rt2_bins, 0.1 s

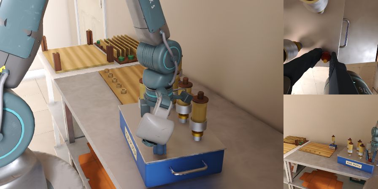R 343 210 108, 1 0 -100, -4 -100 0, 26. Base. Camera 234 -446 572, 9 90 -43, 99 -10 -1

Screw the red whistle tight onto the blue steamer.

0 126 130 128 129 129 84 252 128 128 128
